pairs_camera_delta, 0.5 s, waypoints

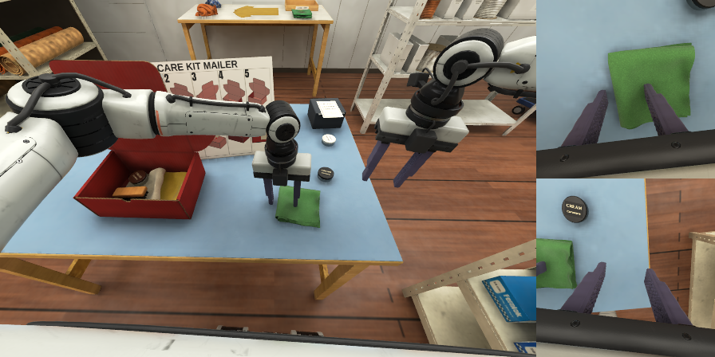R 274 -2 471, 0 63 77, 96 21 -17, 62. L 43 62 558, 8 65 76, 98 7 -16, 58. Base. Head 3 50. Camera 489, 0 -64 -77

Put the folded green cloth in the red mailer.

R: position x=+0 y=+0 z=+0 | L: position x=+0 y=+4 z=+5 rotation rx=+0.1 ry=+0.0 rz=+0.0 grip=-4 | base forward=+0 left=+0 turn_left=+0.0 | head pan=+0.1 tilt=+0.0
